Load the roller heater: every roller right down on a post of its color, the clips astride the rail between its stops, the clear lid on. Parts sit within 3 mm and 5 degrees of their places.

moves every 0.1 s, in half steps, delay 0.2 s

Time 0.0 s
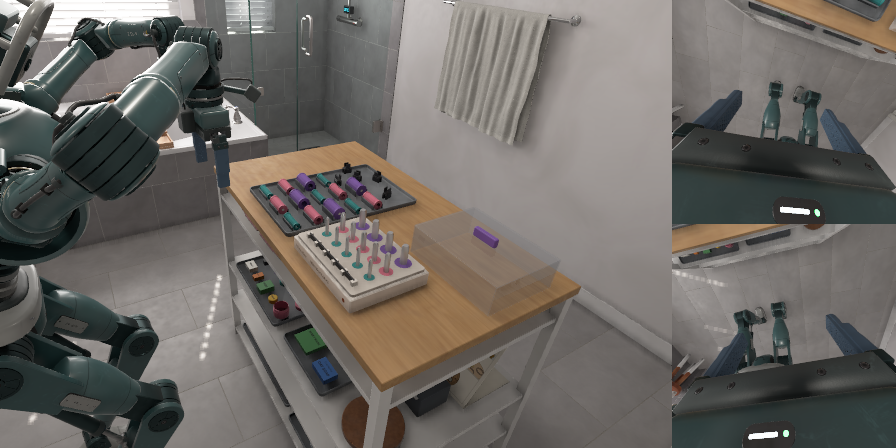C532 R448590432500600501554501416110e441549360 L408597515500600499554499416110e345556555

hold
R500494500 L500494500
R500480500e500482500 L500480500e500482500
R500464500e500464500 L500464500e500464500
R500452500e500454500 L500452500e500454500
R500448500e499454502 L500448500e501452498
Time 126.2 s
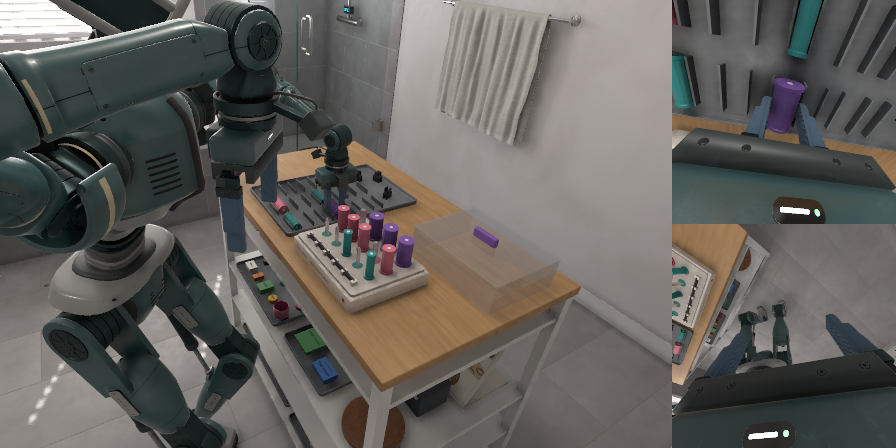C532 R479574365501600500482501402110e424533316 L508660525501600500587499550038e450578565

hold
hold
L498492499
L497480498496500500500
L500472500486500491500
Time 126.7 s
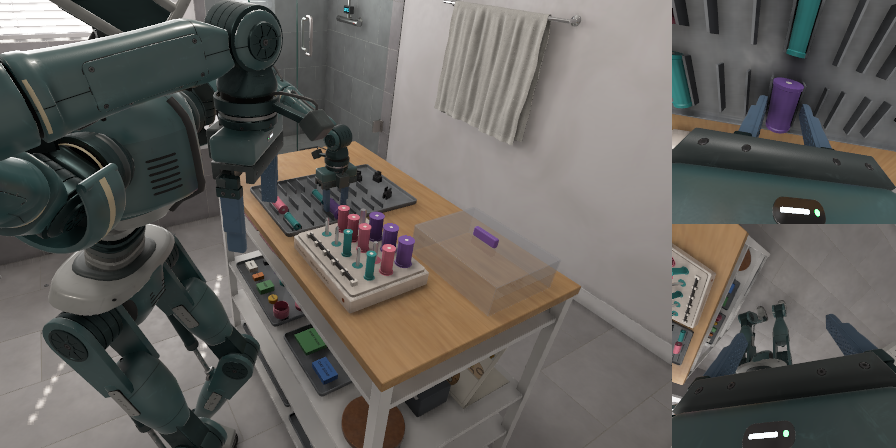C532 R479574365501600500482501402110e424533316 L508660525501600500587499550046e450578565

L498474503478500486500
L497478505470500484500
L497484505466500483500
L495488504464500482500
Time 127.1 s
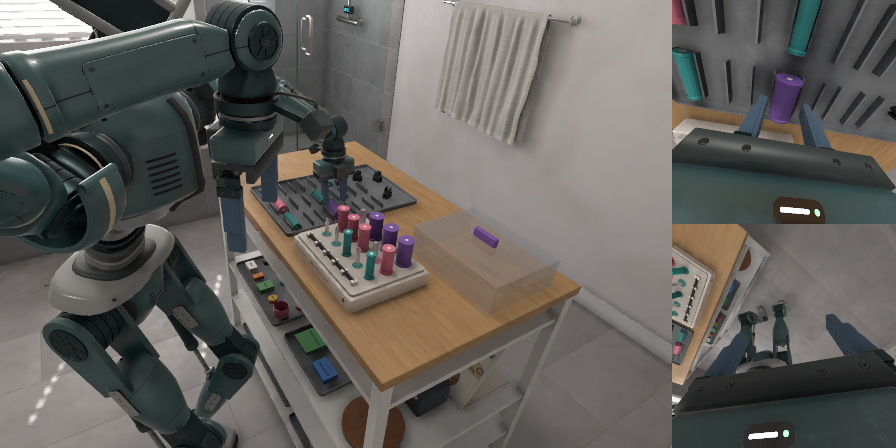C532 R479573365501600500482501402110e424533316 L508654525508599488587499550046e443576567

L494490506465502480500
L496492507465502480500e449500506
L496496507465500480500e456506503
L498496503467500481500
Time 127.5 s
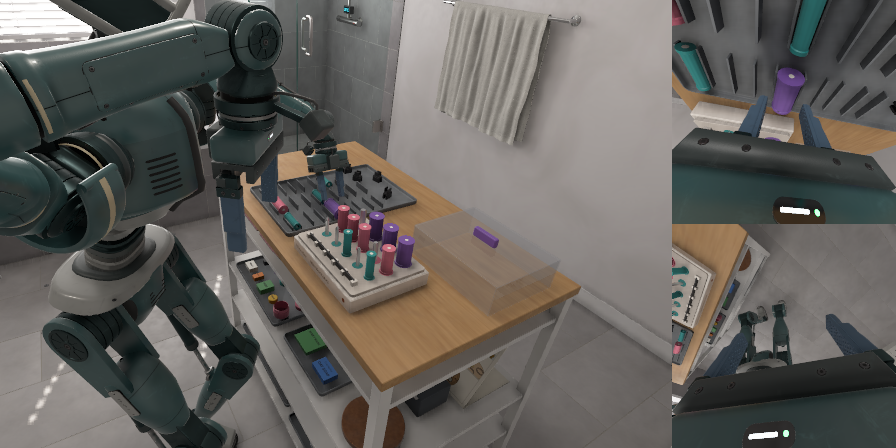C532 R479573365501600500482501402110e424533316 L507651527521590463587500549046e430574569

L498496503467500481500
L497498501474500486500
L497500501482500491500
L500500500492502495500
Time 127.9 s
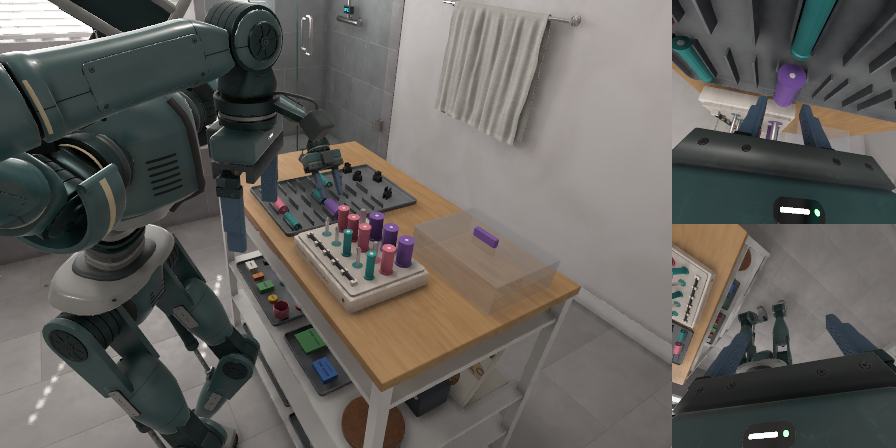C532 R479573365501600500482501402110e424533316 L506651528533575443587500550046e422575569

hold
hold
hold
hold
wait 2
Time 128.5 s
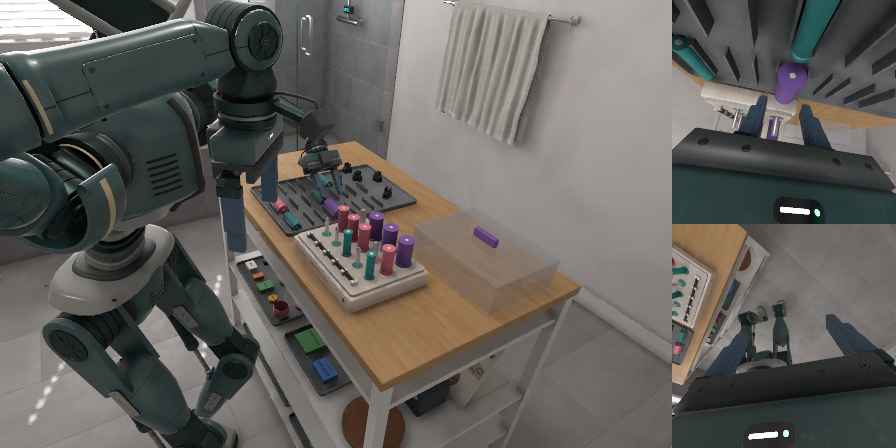C532 R479573365501600500482501402110e424533316 L506651528535571439587500549046e421577569

L502512501
L503524502500498500495
L502528501
L500526500
L499522502
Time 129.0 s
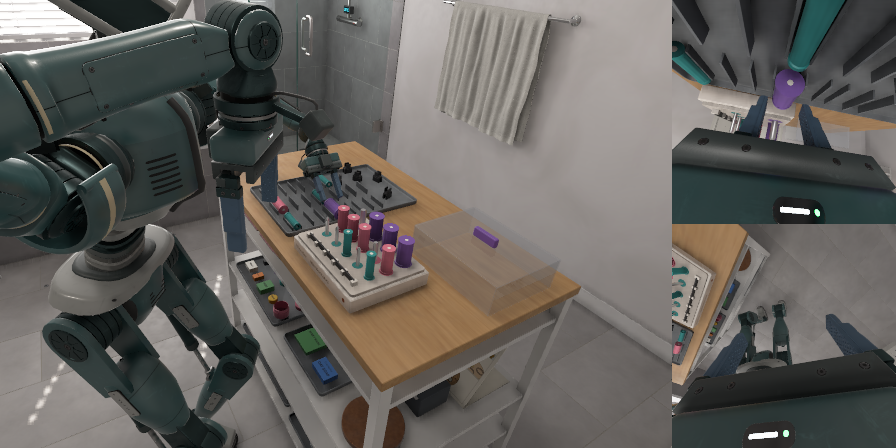C532 R479573365501600500482501402110e424533316 L507654528536571439587500550041e423577569

L502516501
hold
hold
L498502499500500500460
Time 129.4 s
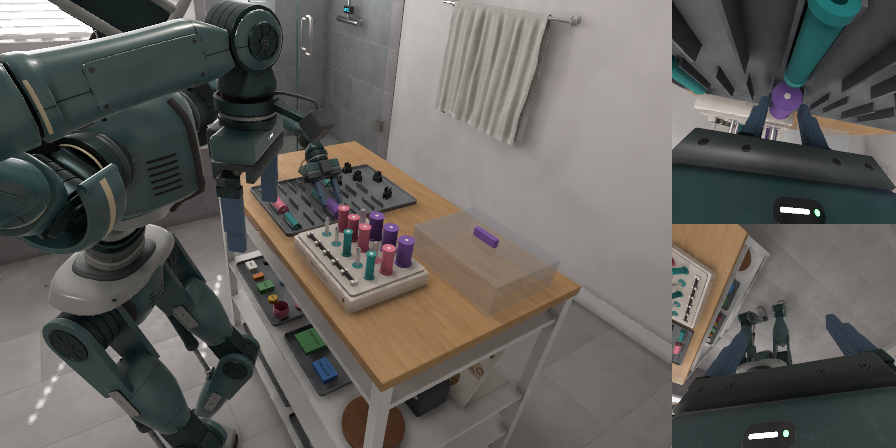C532 R479573365501600500482501402110e424533316 L507658528536571439586500550041e425577569

hold
hold
hold
hold
hold
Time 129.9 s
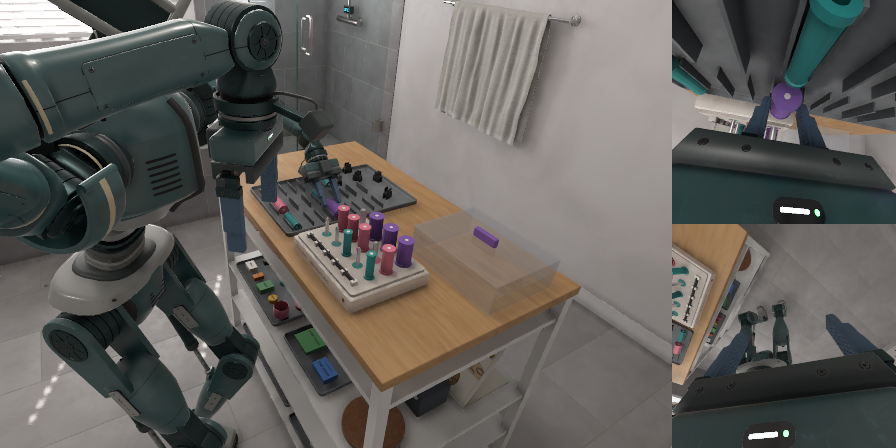C532 R479574365501600500482501402110e424533316 L507658528536571439586500550036e425577569

L500490500
L500478500
L500460500501502498500
L500450500502504497500
L501450498504510493500
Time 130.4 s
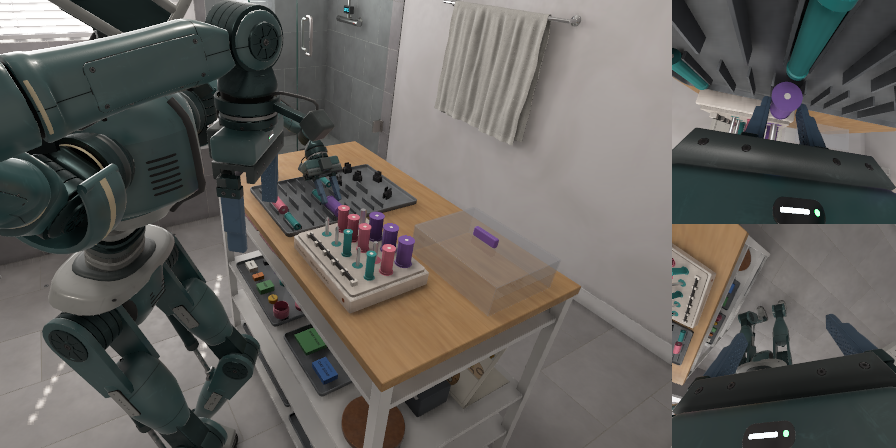C532 R479574365501600500482501402110e424533316 L507653528536571439587499550036e422577569

L504456498509516486500e481504497
L503460495510522480500
L503464495512526477500
L504468493513528475500
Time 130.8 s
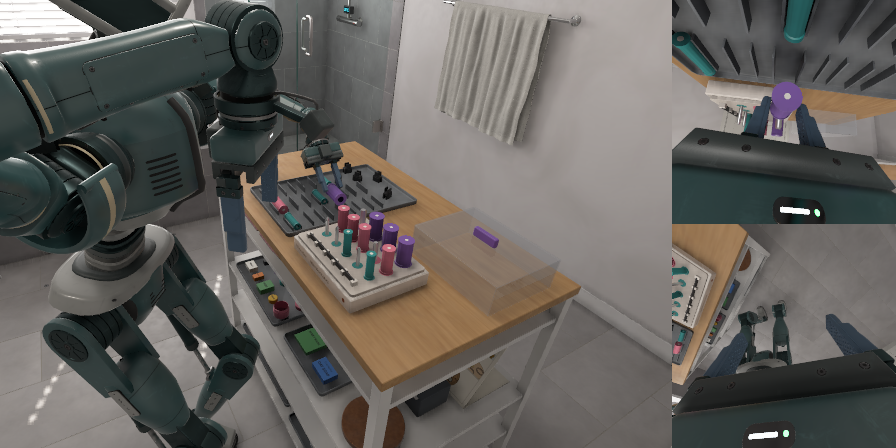C532 R479573365501600500482500402110e424533316 L507644528536571439590490542036e419576569

L505472492512528477500
L506474490512528477500
L507476488513528475500
L509478486513528475500
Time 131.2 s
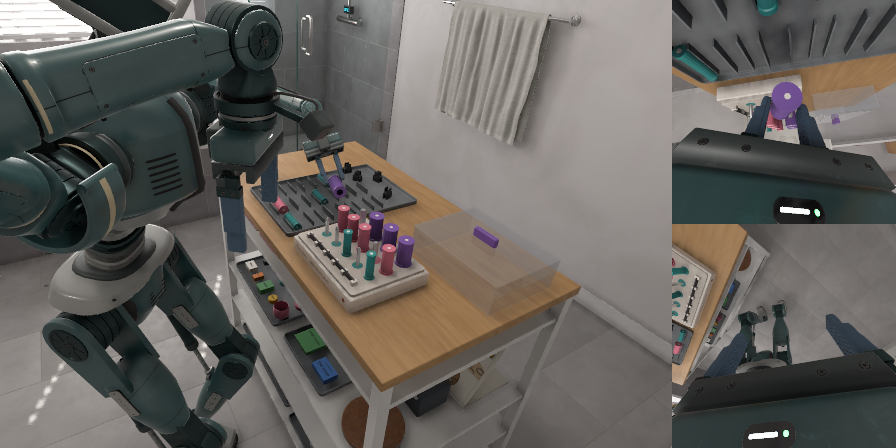C532 R479574365501600500482500402110e424533316 L508637526536571439593471521036e417577569

L507482485515528476500
L507484485515528476500
L509484486512528477500
L509486486512528477500
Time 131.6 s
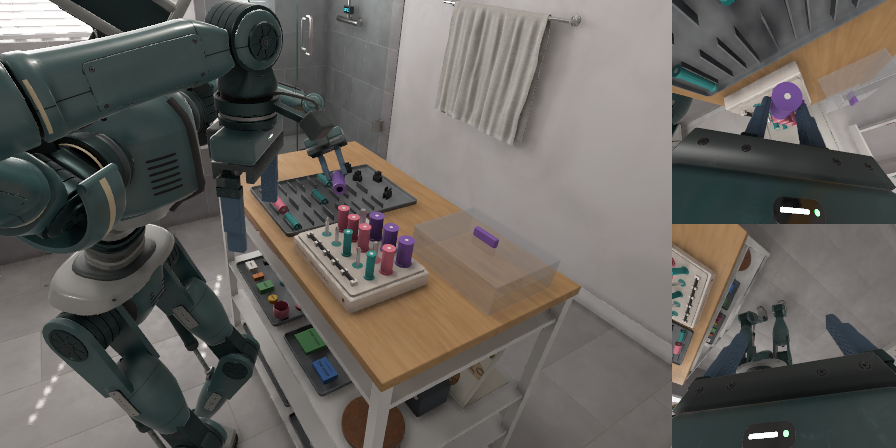C532 R479574365501600500482501402110e424533316 L509633523536571439588453497036e417578569

L509488486513528475500
L510488485513528475500e507510500
L510490485513528475500
L507492485515528476500
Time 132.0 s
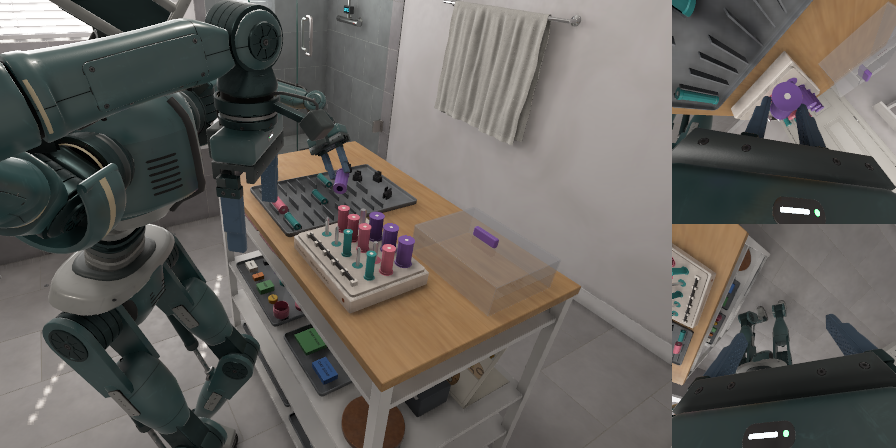C532 R479573365501600500482501402110e424533316 L511630520536571439575439474036e419578569

L507492485515528476500
L510490485512528477500
L509492486512528477500
L507494485513528475500
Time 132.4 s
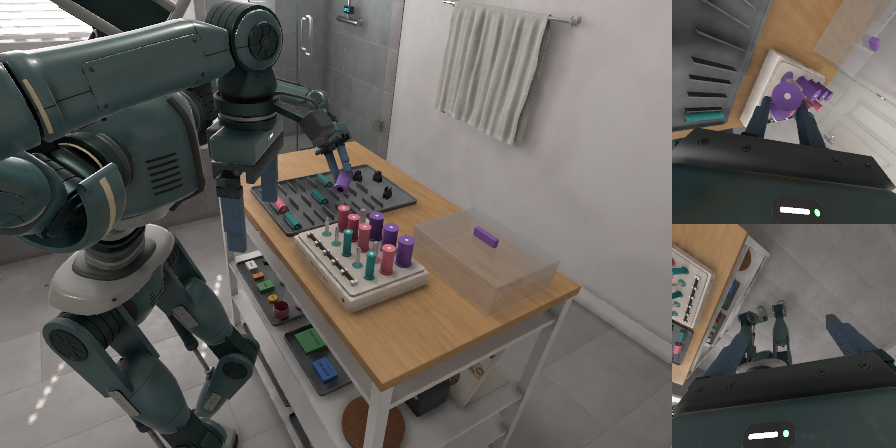C532 R479574365501600500482501402110e424533316 L513628517536571439555431453036e421579569

L507494485513528475500
L509494486512526477500
L510494485515528476500
L508494484515528476500
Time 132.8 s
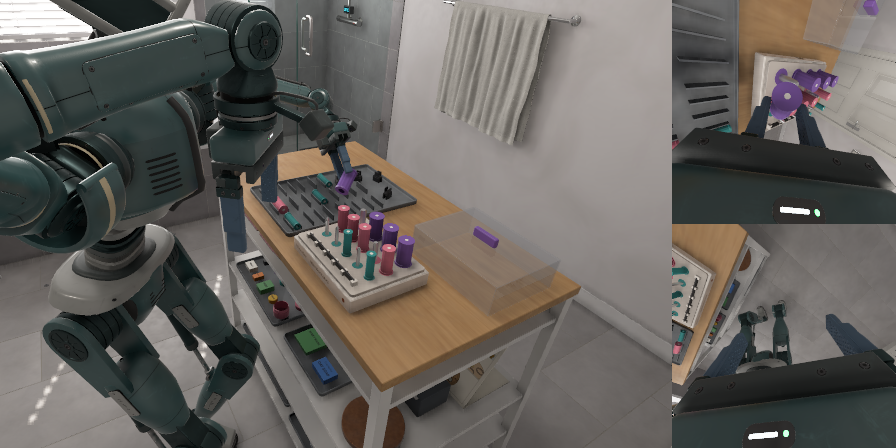C532 R479574365501600500482501402110e424533316 L515627514535570439531429437036e423579569

L507494485513528475500
L507494485513528475500
L509496486512528477500
L509496486514528478500
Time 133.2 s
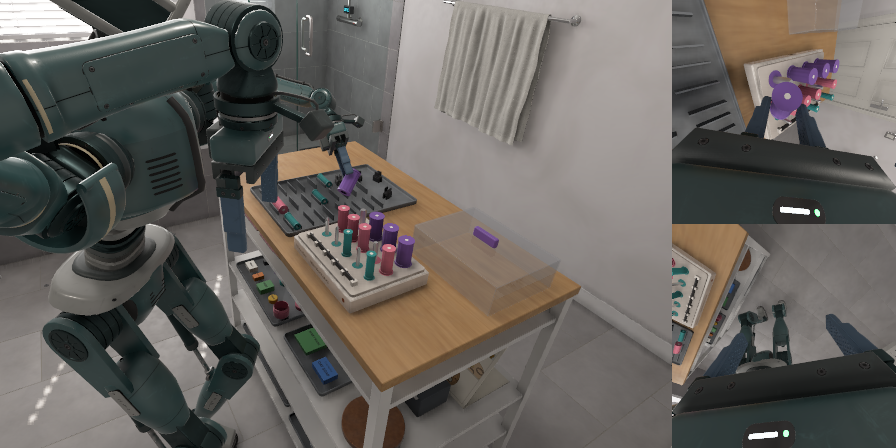C532 R479574365501600500482501402110e424533316 L516625511536571439503433425036e426579569

L509496486515528476500
L508494484513528475500
L508496484513528475500
L507498485513528475500
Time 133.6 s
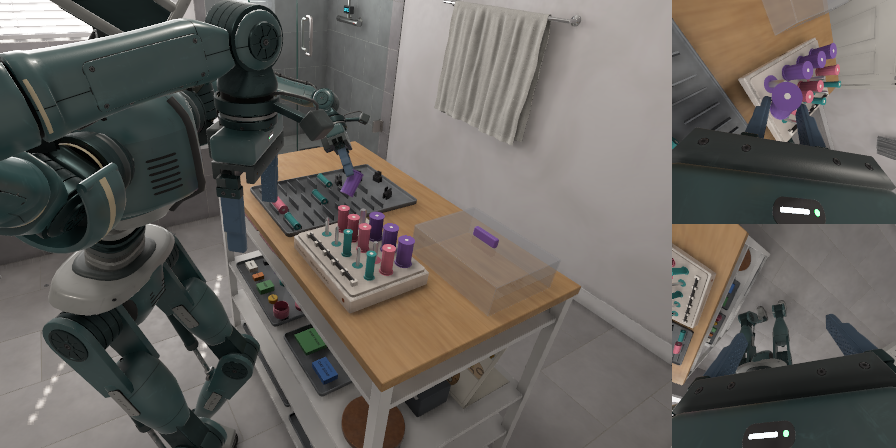C532 R479574365501600500482501402110e424533316 L518625507535571439476444421036e429578569

L509496486513528475500
L509496486512528477500
L509496486514528478500
L507498488515526476500
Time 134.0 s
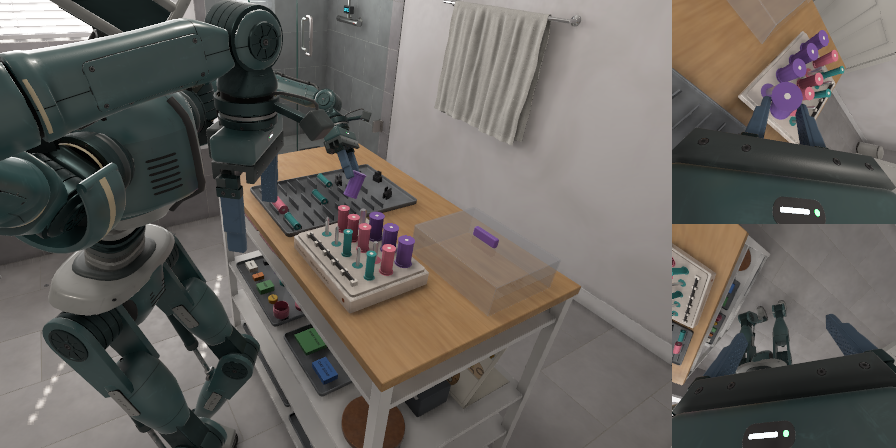C532 R479573365501600500482501402110e424533316 L520624504535570439450459424036e432578569

L506496490513526475500
L504498490513528475500
L503498492513528475500
L503498495514528478500
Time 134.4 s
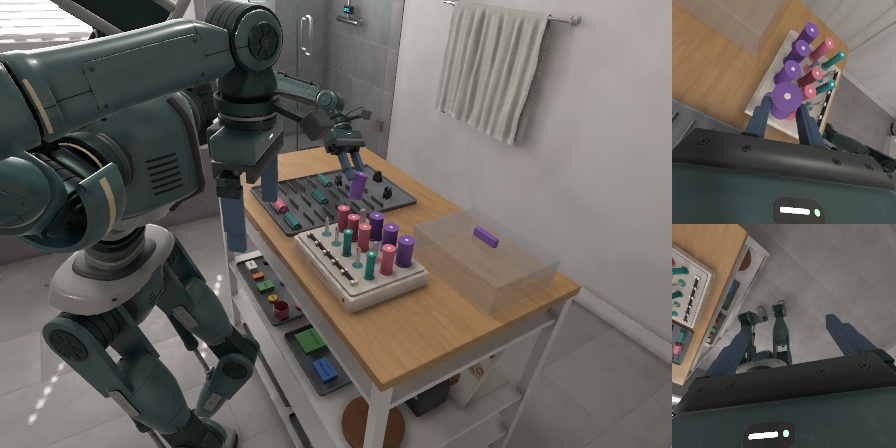C532 R479573365501600500482501402110e424533316 L521623502536571439430477433036e435577569

L502498497513526480500
L502498497510518485500
L501500498505512489500
hold
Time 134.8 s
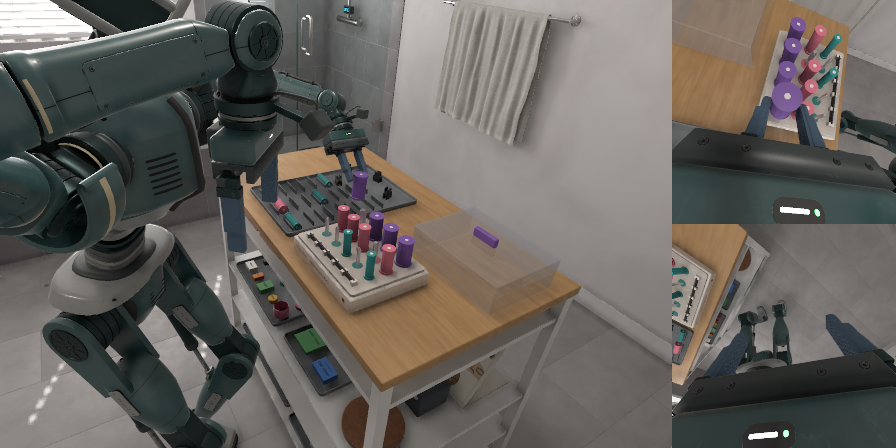C532 R479574365501600500482501402110e424533316 L522623500535571439415496447036e436577569

L500500500
hold
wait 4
L511508483501500498500
L519516467
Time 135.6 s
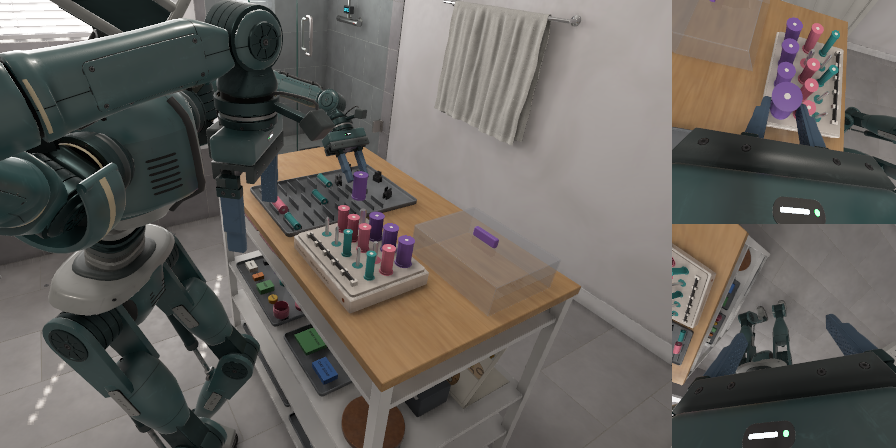C532 R479573365501600500482501402110e424533316 L522623500535570438414500450036e436577569

L516520470
L510522485
L503524495
L500528500
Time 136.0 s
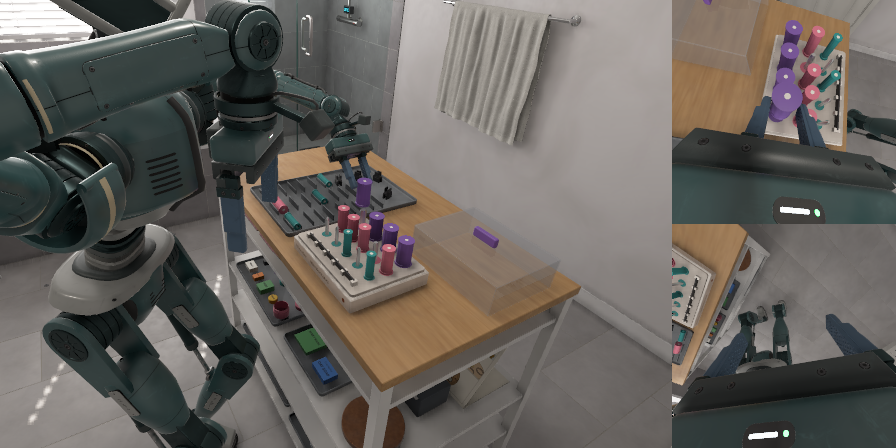C532 R479574365501600500482501402110e424533316 L525626495536571439414500450036e442576568

L500538500
L500546500
L498548499
L500542500
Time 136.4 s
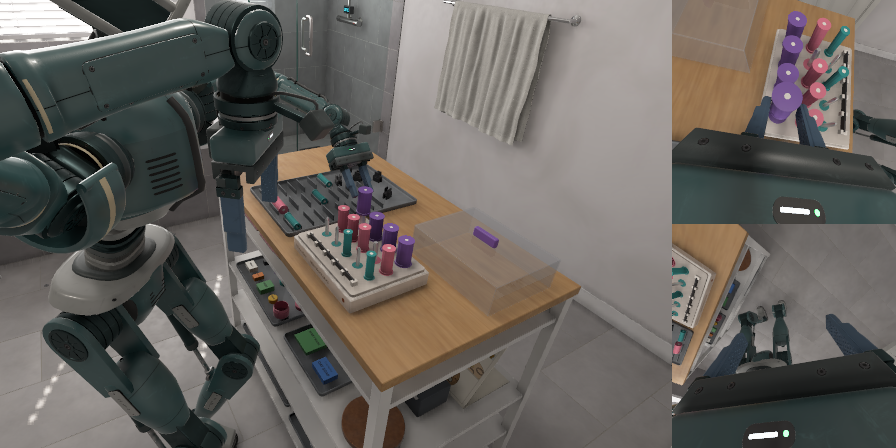C532 R479573365501600500482501402110e424533316 L525632495536571439414500450036e444576567

L500528500
L498516499
hold
hold
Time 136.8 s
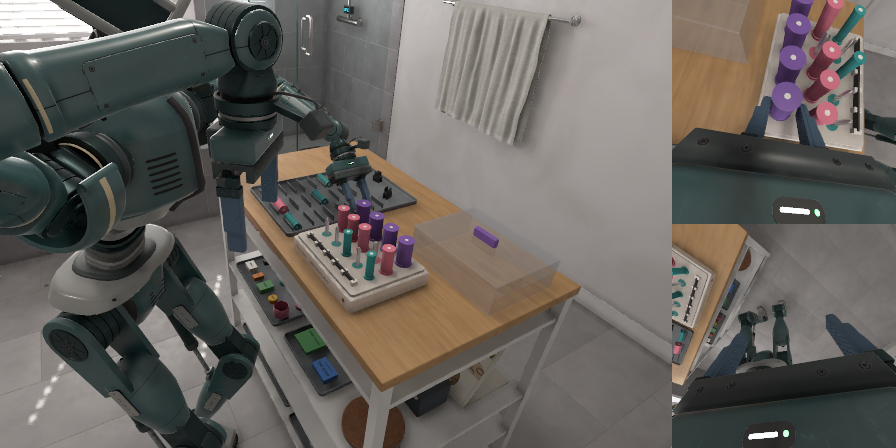C532 R479573365501600500482501402110e424533316 L525641495536571439414500449036e446576566

hold
L500500500500500500510
L500500500500500500509
hold
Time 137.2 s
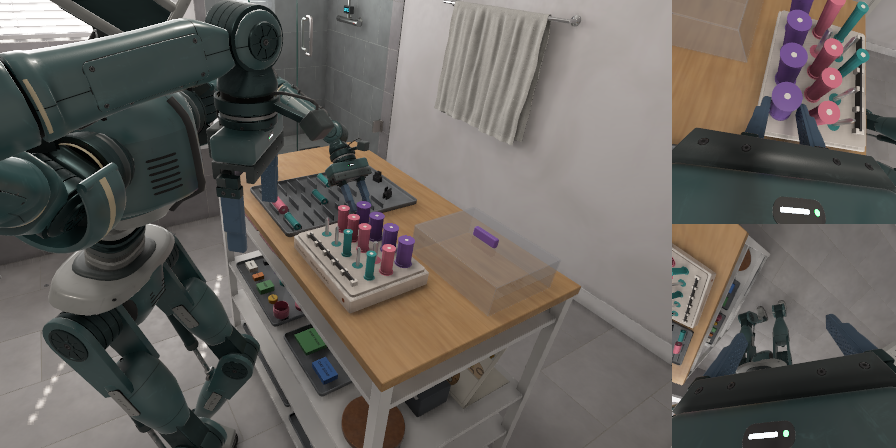C532 R479574365501600500482501402110e424533316 L525642495536571439414501449036e446577566

hold
L500500500
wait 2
L500486500
L500472500
L500460500502500501500
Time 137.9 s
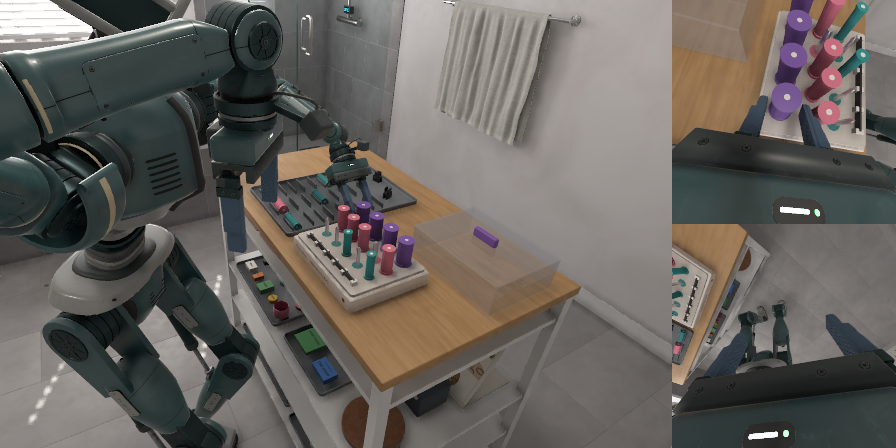C532 R479574365501600500482501402110e424533316 L525642495536571439414501449045e446577566

L499454502505500503500
L492460505515500510500
L486470508526500514493
L478482512532500517500
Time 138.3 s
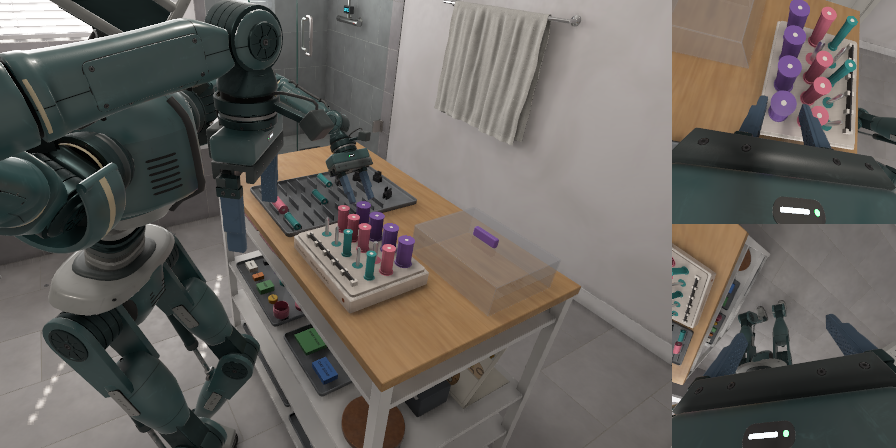C532 R479573365501600500482501402110e424533316 L525634495535572440414500449045e444576567

L471490520535500520500
L461498525535500520500
L454504528535500520500
L444512533535500520500
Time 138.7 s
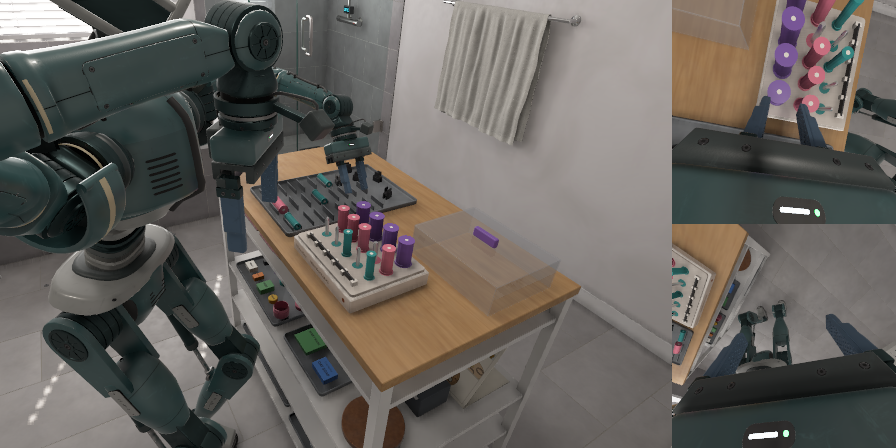C532 R479574365501600500482501402110e424533316 L520629497525587458414500450038e447575566

L437516536535500520500
L431520539534500521500
L428524540534500521500
L427526541534500521500
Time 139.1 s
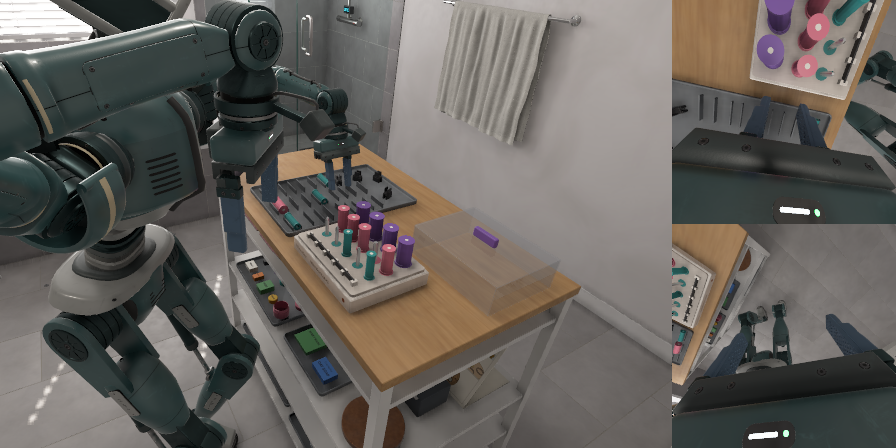C532 R479574365501600500482501402110e424533316 L509631504512598482413501450038e448574566

L427528541535500520500
L428530540535500520500
L429530538534500521500
L434530537534500521500
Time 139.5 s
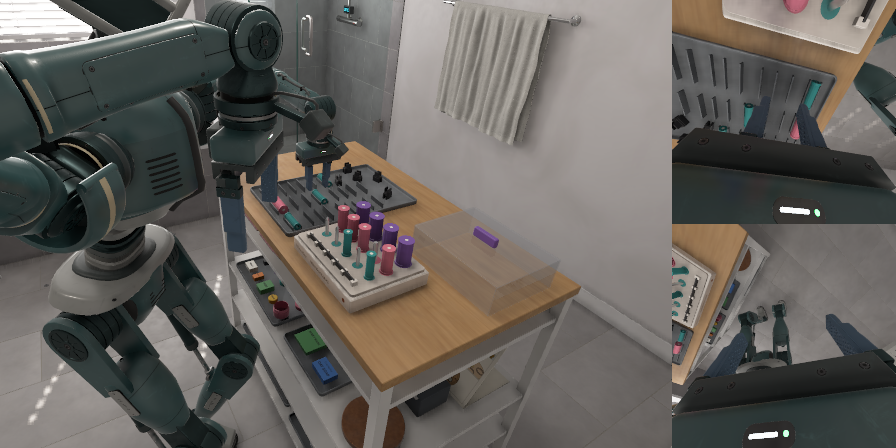C532 R479573365501600500482501402110e424533316 L493637513497600507413501450038e446575566

L441530534535500520500
L449528529535500520500e542502486
L456526524534500521500e554502482
L467524519534500521500
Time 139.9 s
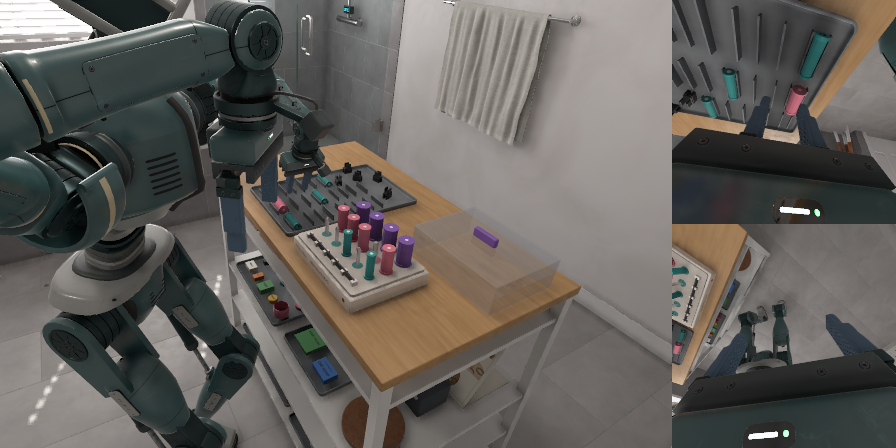C532 R479573365501600500482501402110e424533316 L478644521482593532413501450038e449576565

L474520515533500519500
L482516510528500515500
L490512505519500512500
L494508501510500506500
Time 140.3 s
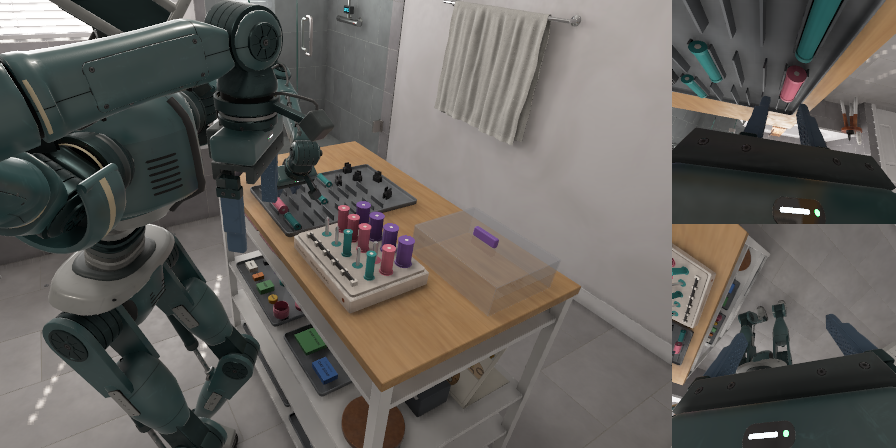C532 R479574365501600500482501402110e424533316 L471649526469578555413500450038e462578560

hold
L500500500
hold
hold
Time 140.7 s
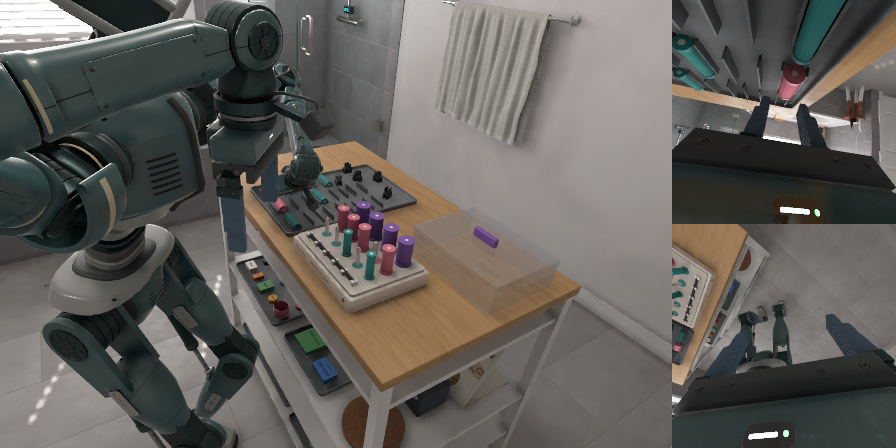C532 R479573365501600500482501402110e424533316 L469651526465570562413500451038e468579557

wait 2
L497518498
L494536499497498501495
L494538499
L497530501
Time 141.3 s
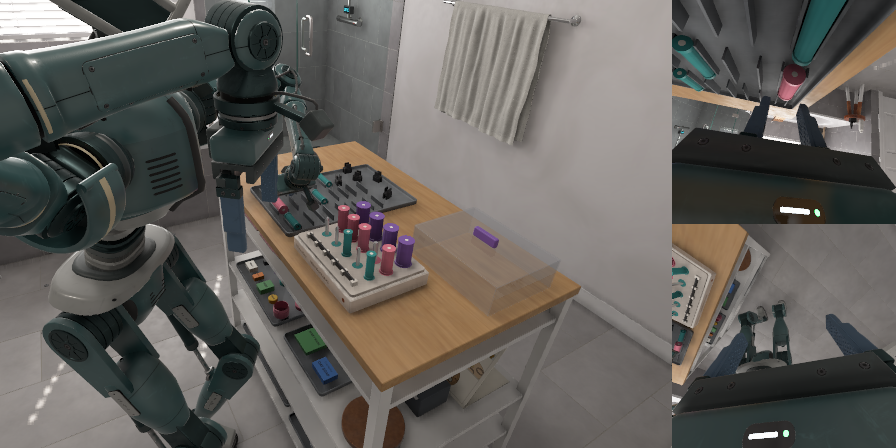C532 R479573365501600500482501402110e424533316 L469652526465571562413500450038e468580556

L498520499
L500514500
L500508500
hold
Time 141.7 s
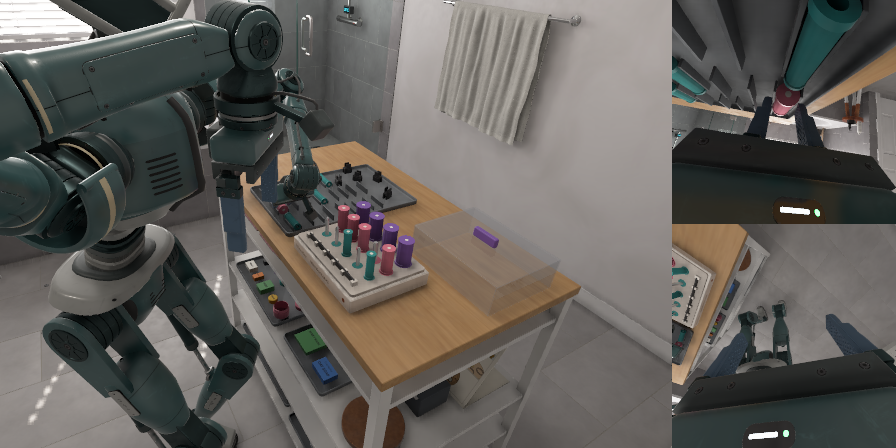C532 R479573365501600500482501402110e424533316 L468659526464571561414499450033e470582555

hold
L500506500498500499467
hold
hold
hold
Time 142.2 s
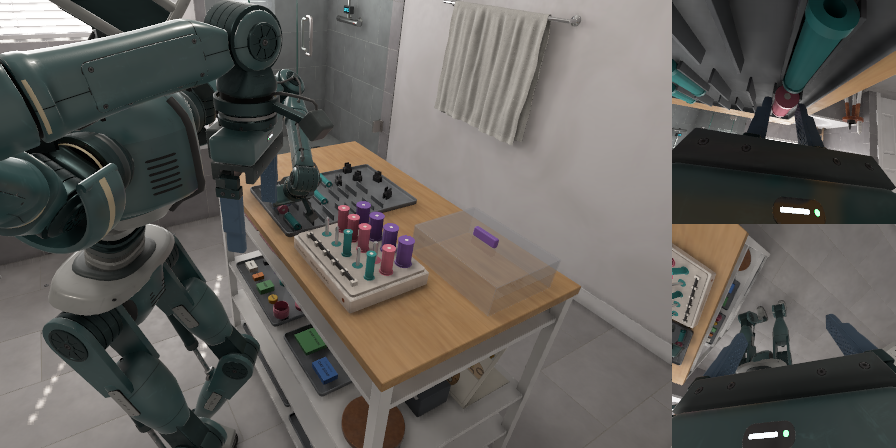C532 R479574365501600500482501402110e424533316 L468659526464571561414499450031e470582555

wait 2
L502494501
L502480501
L500462500
L501450498499498497500
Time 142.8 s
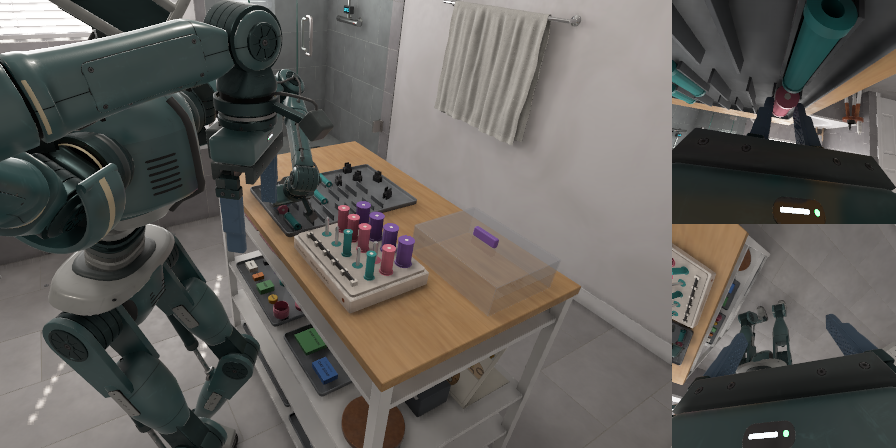C532 R479574365501600500482501402110e424533316 L468659526464571561413499450028e470582555

L504448493496492491500
L510450488493486481500
L514454481490482475500
L519456474488480471500
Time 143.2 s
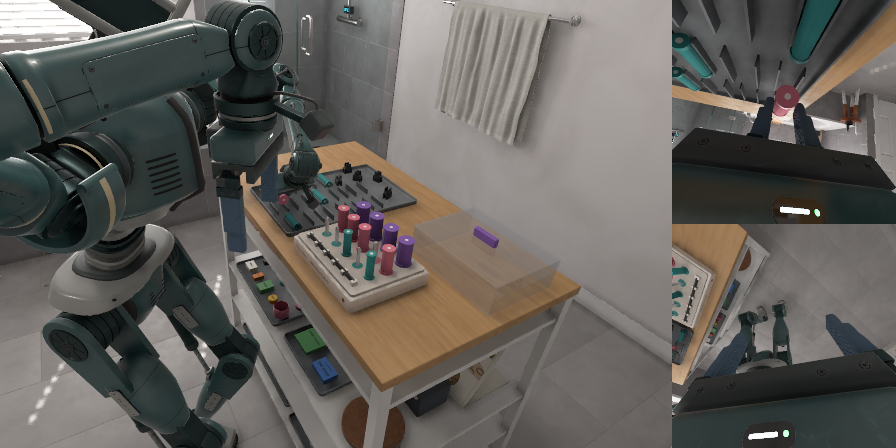C532 R479573365501600500482501402110e424533316 L468649525465574558415501448028e465579558

L526460467489480469500
L532462461489480469500
Re498500499 L538464451487480468500e513480494
L542466444487480468500
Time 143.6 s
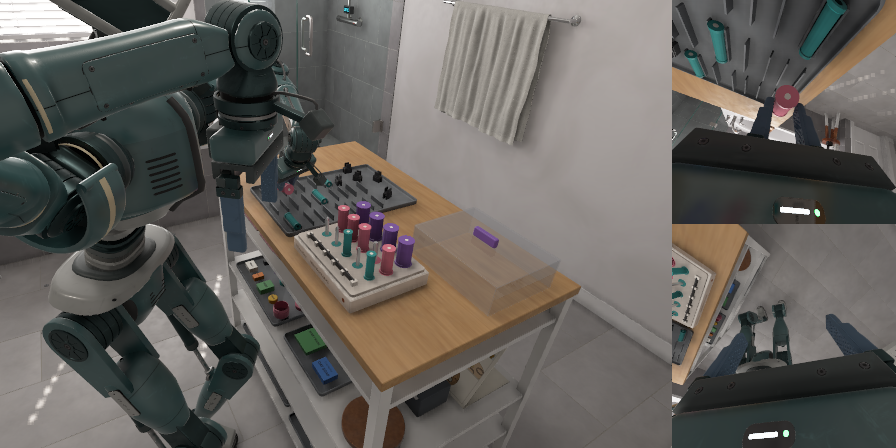C532 R479573365501600500482501402110e424533316 L473640520475584547425514436028e459576561

L547470440487480468500
L552472436486478470500
L554472432486478470500
L554474430487480468500
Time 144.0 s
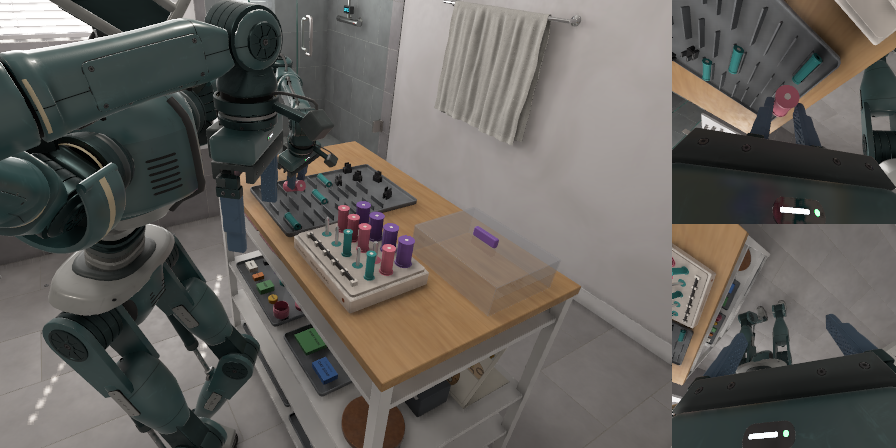C532 R479573365501600500482501402110e424533316 L482632508489593536440523423028e464572559

L555476428487480468500
L555478428487480468500e548476457
L555480431487480468500
L555482431487480468500
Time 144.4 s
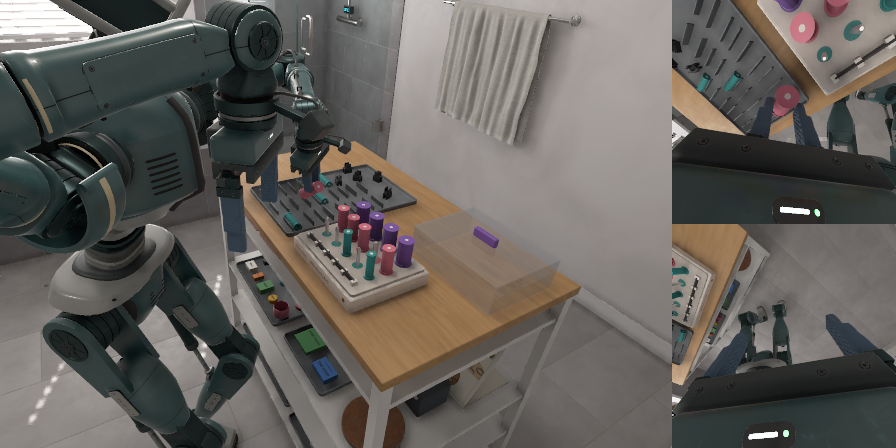C532 R479573365501600500482500402110e424533316 L493626493506596527459527413028e474568552

L554484430487480468500
L553486431487480468500
L551490433487480468500
L549492437487480468500
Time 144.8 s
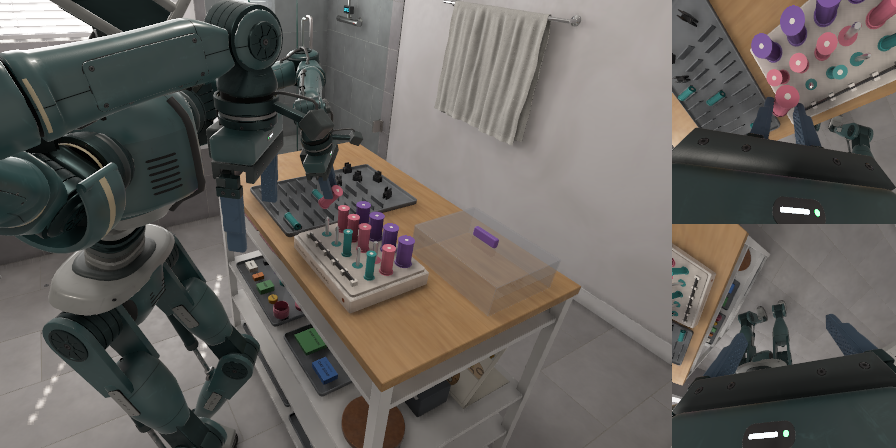C532 R479573365501600500482500402110e424533316 L505622478525595521480526406028e484565541

L546496442485480467500
L539498449487480468500e527498453
L532502456487480468500
L528502463487480468500
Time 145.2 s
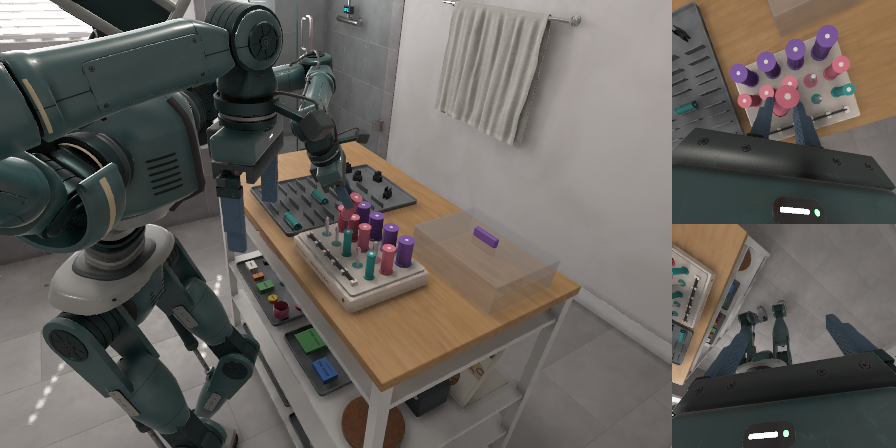C532 R479574365501600500482500402110e424533316 L516621464544588517500519402028e492565530

L523504472487480468500
L517506477488482471500
L511506486491486478500
L506504490494492487500
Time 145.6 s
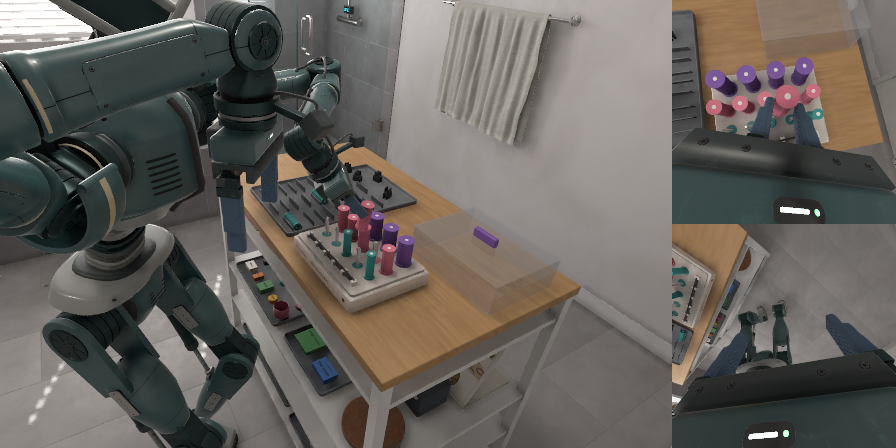C532 R479573365501600500482500402110e424533316 L522621456561577518519507402028e497566520

L503502495497496493500
hold
hold
hold
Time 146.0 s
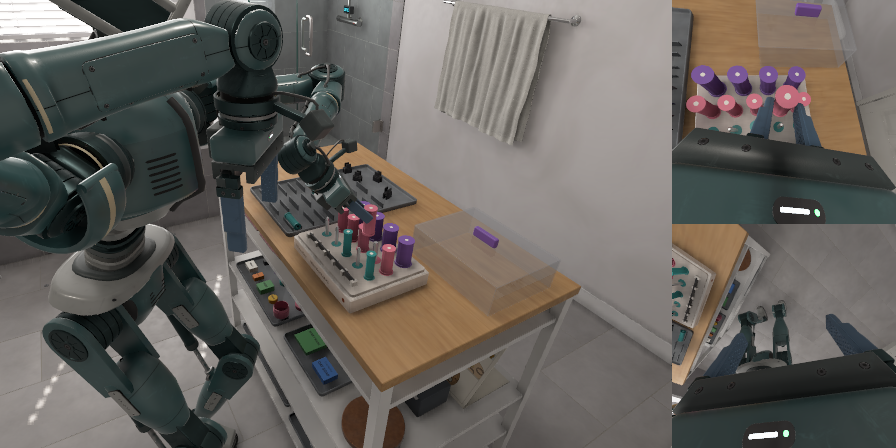C532 R479573365501600500482500402110e424533316 L524622454568571519526500404028e499568516

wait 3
L516512508501500503500
L532526513500500504500
L529530511e496508510
L516526505
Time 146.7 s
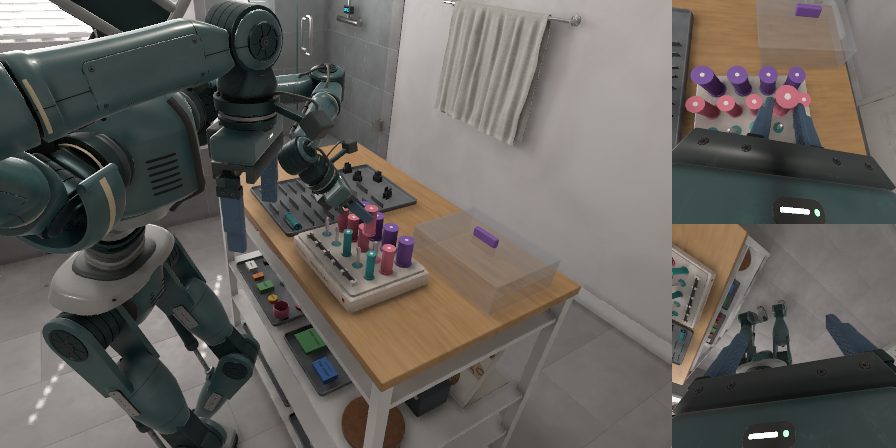C532 R479573365501600500482501402110e424533316 L525623454568571519527500404028e499569517

L504524500
L500528500
L500538500
L499548502
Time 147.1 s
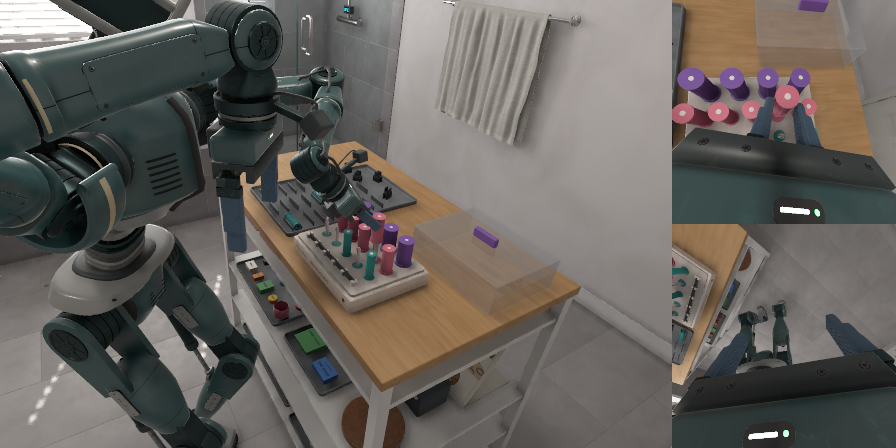C532 R479573365501600500482501402110e424533316 L529629456567572519527500404028e498571518

L499548502
L499542502e503518492
L499528502e503506492
L499516502e501504494
